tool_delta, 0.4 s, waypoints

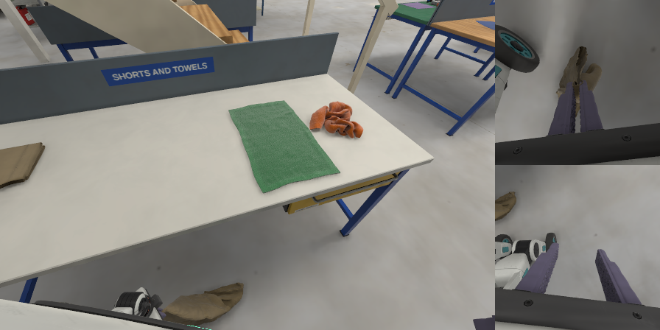R 435 438 5, 0 100 0, 95 0 -33, 60. L -324 932 74, 0 100 0, -70 0 71, 7. Base. Head 9 49. Camera 1366, 0 75 66, 100 0 0

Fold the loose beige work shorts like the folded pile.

R500500500 L500500499500500500497 B496500512
